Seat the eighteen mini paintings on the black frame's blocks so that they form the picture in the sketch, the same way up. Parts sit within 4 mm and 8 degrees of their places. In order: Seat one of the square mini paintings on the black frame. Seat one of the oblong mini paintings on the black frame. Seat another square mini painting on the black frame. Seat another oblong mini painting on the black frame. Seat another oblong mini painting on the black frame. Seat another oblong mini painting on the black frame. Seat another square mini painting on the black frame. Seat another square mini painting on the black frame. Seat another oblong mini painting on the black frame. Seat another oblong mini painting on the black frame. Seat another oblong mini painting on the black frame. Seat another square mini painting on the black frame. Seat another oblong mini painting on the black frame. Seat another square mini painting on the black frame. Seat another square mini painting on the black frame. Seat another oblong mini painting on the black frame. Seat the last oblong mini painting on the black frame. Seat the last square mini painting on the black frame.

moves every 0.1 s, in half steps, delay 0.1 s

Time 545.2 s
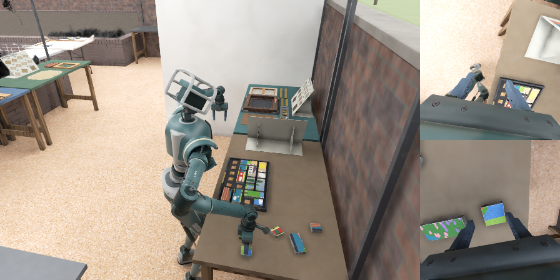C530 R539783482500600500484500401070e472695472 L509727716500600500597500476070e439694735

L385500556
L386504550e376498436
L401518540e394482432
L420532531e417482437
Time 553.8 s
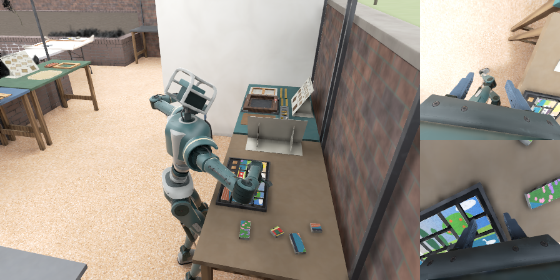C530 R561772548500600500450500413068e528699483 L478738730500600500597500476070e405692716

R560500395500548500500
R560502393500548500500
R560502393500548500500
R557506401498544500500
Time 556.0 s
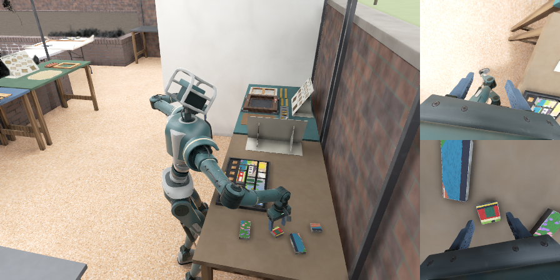C530 R582783511500600500410500455070e520699478 L478738730500600500597500476070e405692716

R500536500e515502506
R500526500e513498506
R500512500
hold
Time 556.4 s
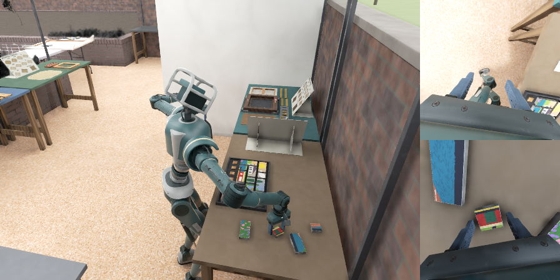C530 R582788511500600500410500456070e522699479 L479738730500600500597500476070e405692716

hold
R500500500500500500473
hold
hold
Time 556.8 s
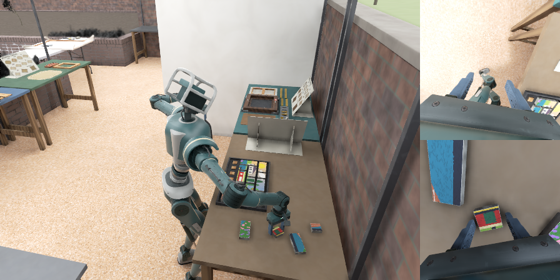C530 R582788511500600500410500456057e522699479 L479738730500600500597500476070e405692716

hold
hold
hold
R500500500500500500492
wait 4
R500478500
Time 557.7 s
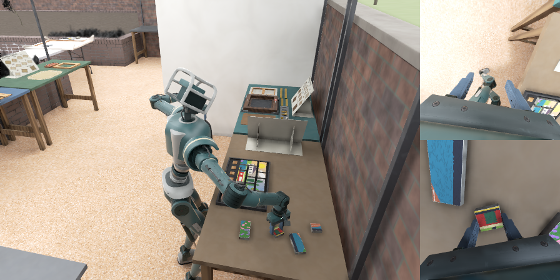C530 R582788511500600500410500456049e522699479 L478738730500600500597500476070e405692716

R500454502
R497432508500506500500
R489422522498516500500
R473438556498542502500
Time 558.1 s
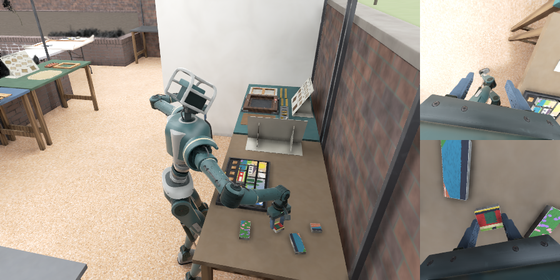C530 R581775513501600500408501461049e518697477 L479738730500600500597500476070e405692716

R456464593498568502500
R449486612500580500500
R447496614500582500500
R447500614500584502500
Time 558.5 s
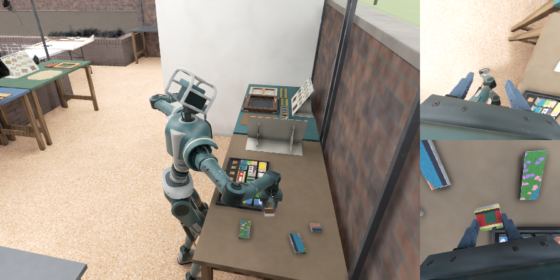C530 R571770535500600500401501515049e523698480 L478738730500600500597500476070e405692716

R447500614500584502500e566502541
R447500614500584500500
R447500612500584500500
R447502612500584500500
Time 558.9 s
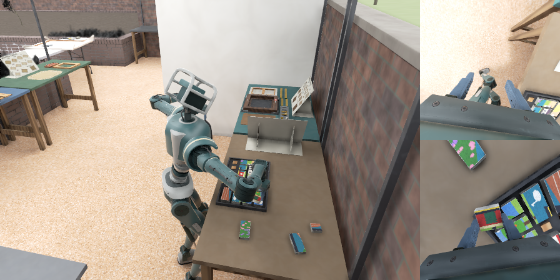C530 R560770561500600500428500570049e538699490 L478738730500600500597500476070e405692716

R449500612500584500500
R447500614500586500500
R448500616500586500500e571522617
R451508610500580500500
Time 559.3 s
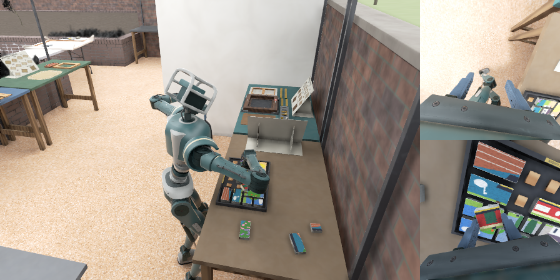C530 R549770586500600500483500599049e555704512 L479738730500600500597500476070e405692716

R459518597500572500500
R469534569500552500500
R485546534500526500500
R495540511502510500500
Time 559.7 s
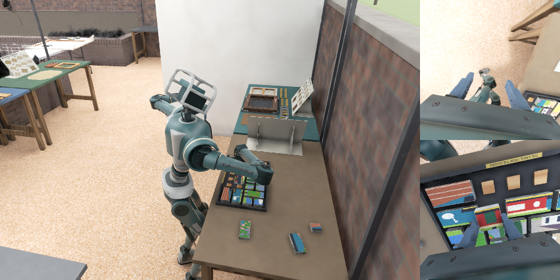C530 R542777602500600499521501598049e561712529 L479738730500600500597500476070e405692716

hold
R500504498
hold
R500500500
hold
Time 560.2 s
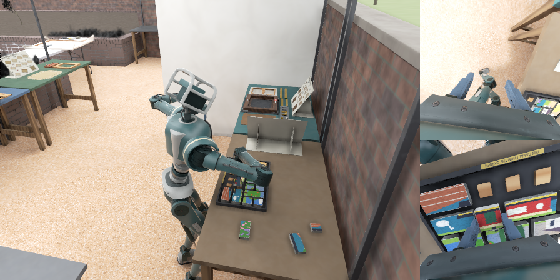C530 R542780602500600500522500597049e560713529 L479738730500600500597500476070e405692716

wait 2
R508502501
R516506502
R512512500
R504518499
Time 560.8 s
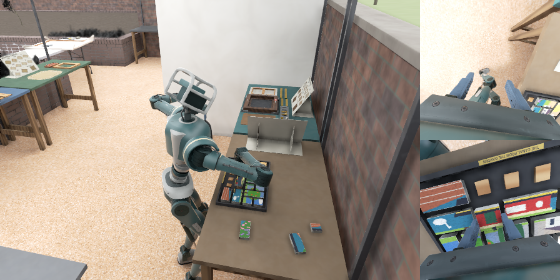C530 R544781602500600500522500597049e560714529 L479738730500600500597500476070e405692716

R500522500
R500524500
R500520500
R500516500
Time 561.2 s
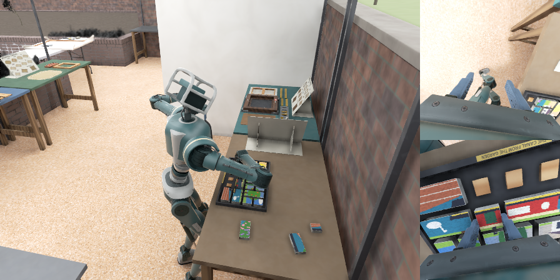C530 R544786602500600500522500597049e560716529 L479738730500600500597500476070e405692716

hold
hold
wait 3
R500502500500500500510
R500502500500500500505
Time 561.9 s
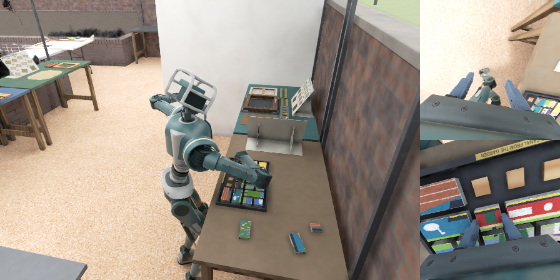C530 R544787602500600500522500597051e559717529 L478738730500600500597500476070e405692716

hold
hold
R500490500
R500472500e506478501
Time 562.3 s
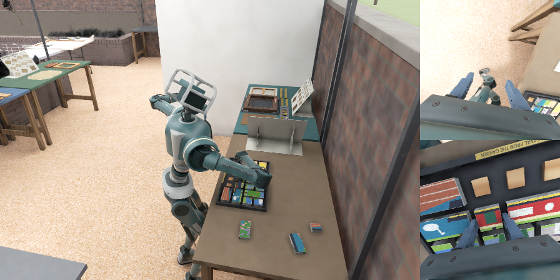C530 R544786602500600500522500598054e559717529 L479738730500600500597500476070e405692716

R502452498500502500500
R501434492498506500500
R507436465498518500500
R518456425500536500500
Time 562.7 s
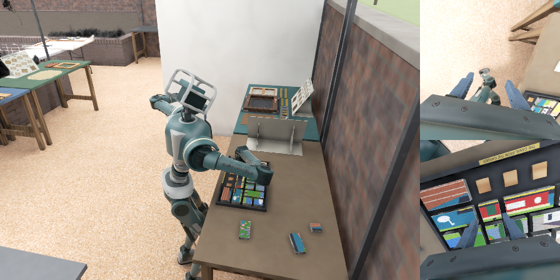C530 R545774599500600500528500596054e560709525 L478738730500600500597500476070e405692716

R524478396500552500516
R526492385500558500500
R524500384500560500500
R522502382500560500500
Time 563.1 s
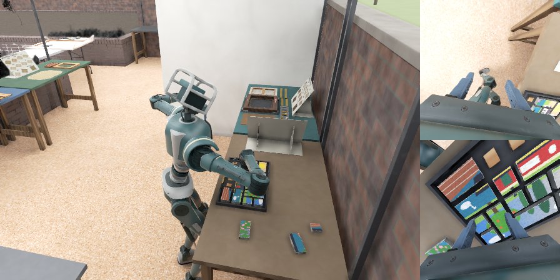C530 R550771574500600501565499576070e547706500 L479738730500600500597500476070e405692716

R518500380498560500500
R514500381498560502500
R506500380500562502500
R491500380500562500500
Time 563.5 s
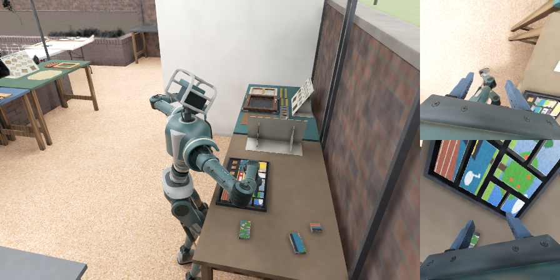C530 R553771548500600501592500539070e523700480 L479738730500600500597500476070e405692716

R474500385498562500500
R461502390498560500500
R456510403498554500500e386472476
R461528423500544500500
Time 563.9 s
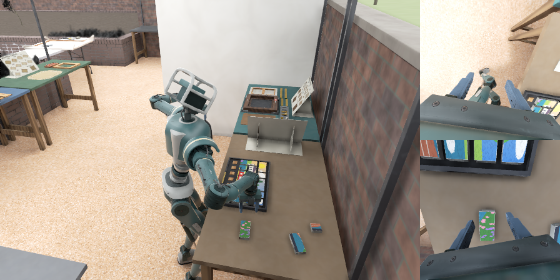C530 R545772524500600500600500496070e496693472 L478738730500600500597500476070e405692716

R475542449500530500500
R486550474498514500500
R495540493
R500518498500500500500
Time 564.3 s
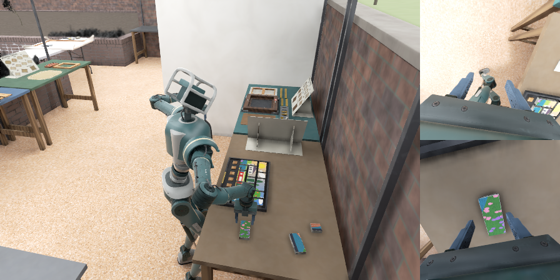C530 R541781517500600500598500482070e492691471 L479738730500600500597500476070e405692716

hold
hold
R500500502
hold
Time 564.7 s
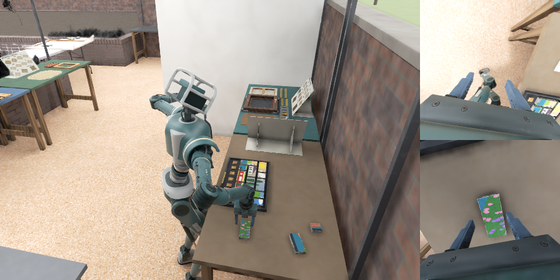C530 R541781517500600500598500482070e492691471 L478738730500600500597500476070e405692716

hold
hold
R505510495
R509520491
R507526493
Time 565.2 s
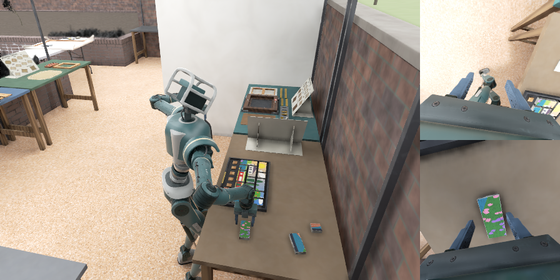C530 R542783516500600500598500482070e494692471 L478738730500600500597500476070e405692716

R502526498
R500522498
R500516500
R500508500
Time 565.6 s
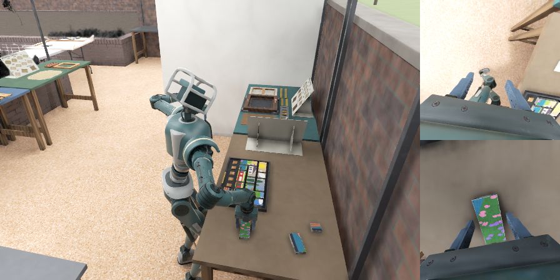C530 R542788515500600500598500482070e497693472 L479738730500600500597500476070e405692716

hold
hold
R500500500500500500473
hold
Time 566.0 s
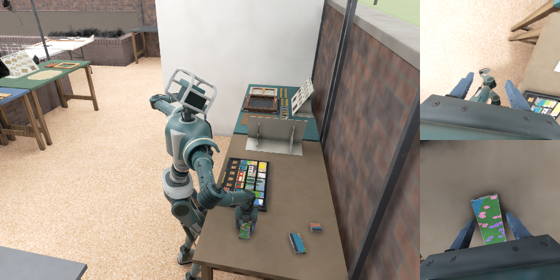C530 R542789515500600500598500482069e497693472 L479738730500600500597500476070e405692716

hold
hold
hold
hold
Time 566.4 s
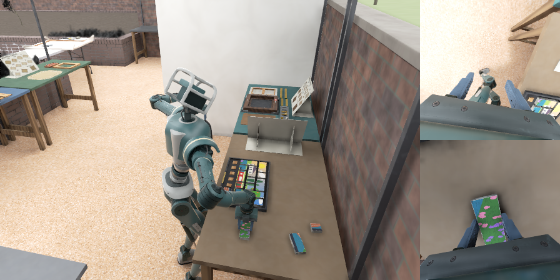C530 R542789515500600500598500482049e497693472 L479738730500600500597500476070e405692716

hold
R500500500500500500492
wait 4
R500480500
R500456500
R501434504500498500500
R506422513500490500500e471498498
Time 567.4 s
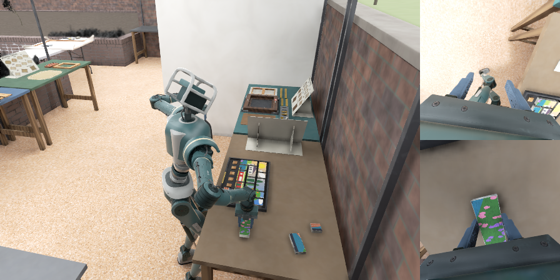C530 R543780516500600500598500483049e492691471 L478738730500600500597500476070e405692716

R520432546500468500500e516516502
R536452582500446500500e578524507
R545476605500430502500e624530521
R548492614500424500500
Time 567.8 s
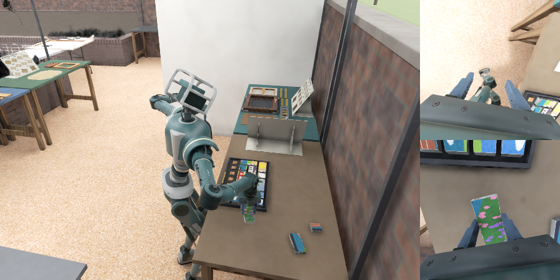C530 R549769531500600500598500518049e505695473 L479738730500600500597500476070e405692716

R543500619500422500500
R535500622500422500500
R525500624502424500500
R518500627502424500500
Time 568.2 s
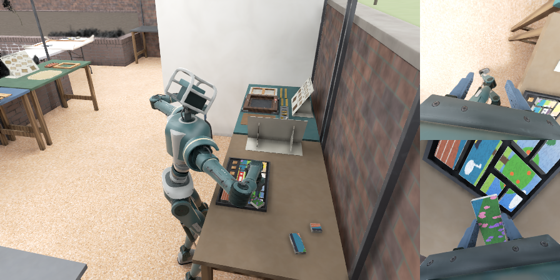C530 R557769558499600500572501570049e534702487 L479738730500600500597500476070e405692716

R512498628502422498500e601516603
R505498626502422498500e590506613
R495500626502422500500
R487500627500422500500
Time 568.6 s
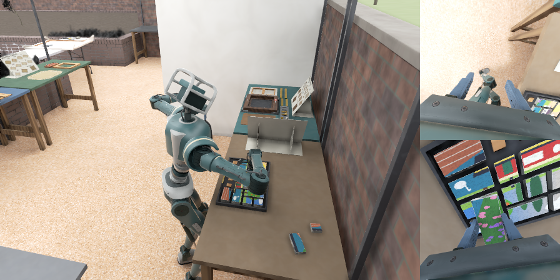C530 R559769586500600500521500598049e555705511 L478738730500600500597500476070e405692716

R481500626502424500500
R475500627502424500500
R469500625502422500500
R465500624502422500500
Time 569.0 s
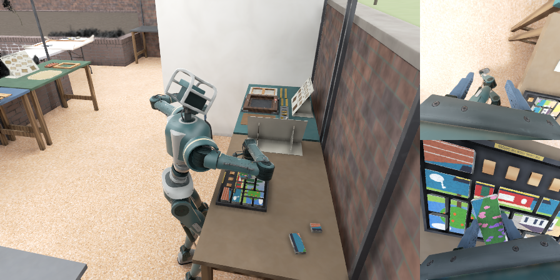C530 R554769613500600499463501593049e564707539 L479738730500600500597500476070e405692716

R462500620502424502500e502494627
R460500621502424502500
R460500621502424500500
R460504617502426500500
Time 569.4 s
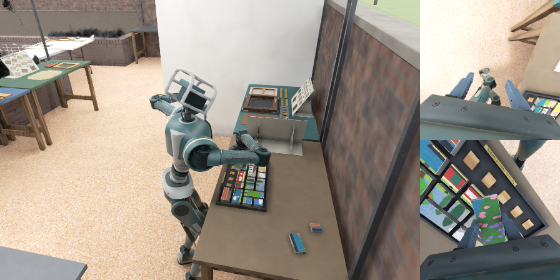C530 R545769640500600499418500558049e562706567 L479738730500600500597500476070e405692716

R466518602502436500500
R473536579502450500500
R486548546502470500500
R497550519
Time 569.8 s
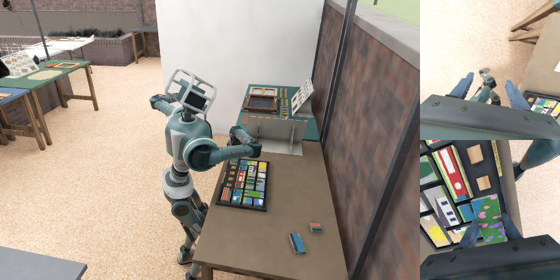C530 R539775657500600499403500523049e555709585 L478738730500600500597500476070e405692716

R502532502502498500500
R502512498
hold
hold
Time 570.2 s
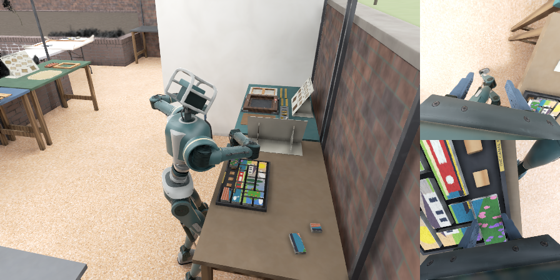C530 R539780657500600500402500522049e554711585 L479738730500600500597500476070e405692716

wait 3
R501512504
R501522506500502500500
R499526506
R498524502
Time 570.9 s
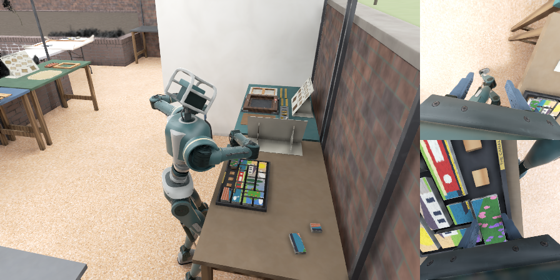C530 R539783658500600500403500523049e553713586 L479738730500600500597500476070e405692716

R498522500
R500516500
R500510500
hold
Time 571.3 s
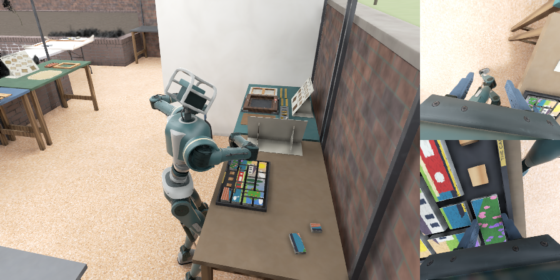C530 R539786658500600500403500523049e552715586 L478738730500600500597500476070e405692716

hold
hold
hold
R500500500500500500500
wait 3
R500500500500500500510
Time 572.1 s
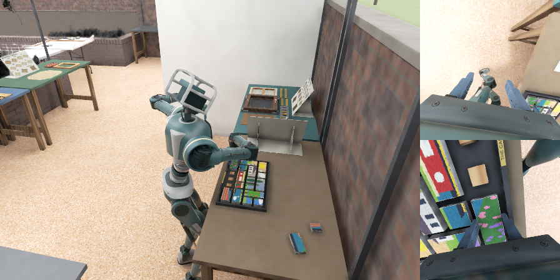C530 R539786658501600500403501523049e552715586 L478738730500600500597500476070e405692716

R500500500500500500505
hold
hold
R500494500
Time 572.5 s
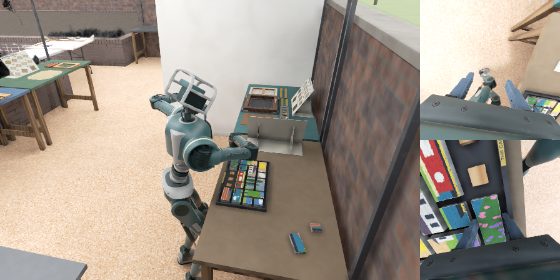C530 R539786658501600500403501523054e553715586 L479738730500600500597500476070e405692716

R500476500500500502500
R502454498
R503430494500502500500
R511424474500512500500
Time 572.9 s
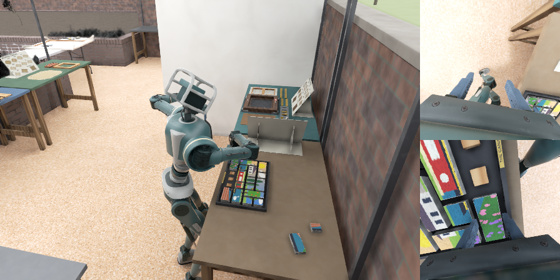C530 R539779658500600500403500523054e555710585 L479738730500600500597500476070e405692716

R525438436498532500500
R539462402498550500516
R545484385500558500500
R546498381500560500500
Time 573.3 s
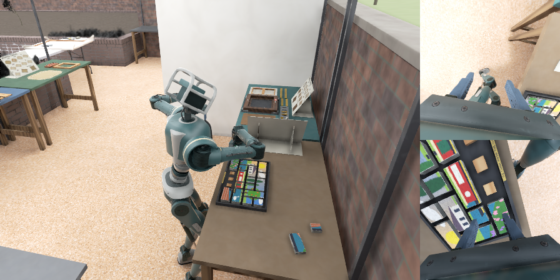C530 R545768643500600501412500548062e562705566 L479738730500600500597500476070e405692716

R548502378498562500500
R548502378498564500500
R547502376498564502500
R547502376498562502500
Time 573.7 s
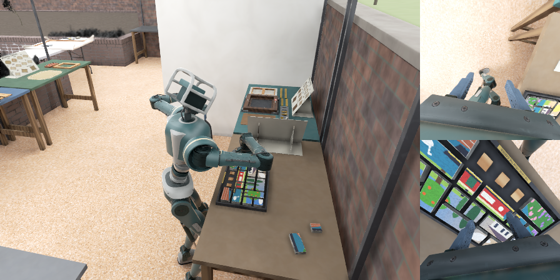C530 R555768617501600501443500582070e564705538 L479738730500600500597500476070e405692716

R546502379498562500500
R546502381498562500500
R546502381498560500500
R548500380498560500500
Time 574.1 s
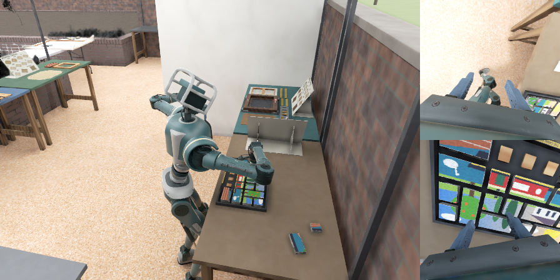C530 R566768590500600501487499599070e556704512 L478738730500600500597500476070e405692716

R548500380498562500500
R548500380500562500500e440486419
R548502382500560500500e442484431
R548500382498560500500
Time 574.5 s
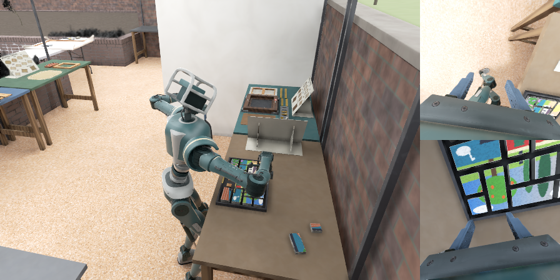C530 R576768563500600501533499595070e542701494 L479738730500600500597500476070e405692716

R548500382498562500500
R548500380500562500500
R548500380500560500500
R548502380498560500500
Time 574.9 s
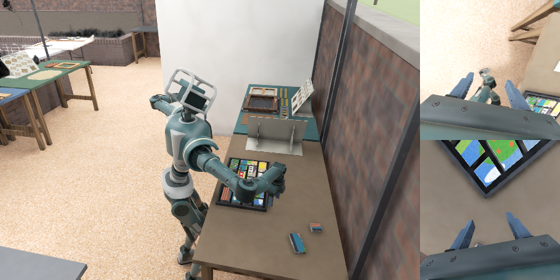C530 R586768537500600501572500570070e531700485 L478738730500600500597500476070e405692716

R548500382498560500500
R548500382500562500500
R548502382498562498500
R543512391498556498500
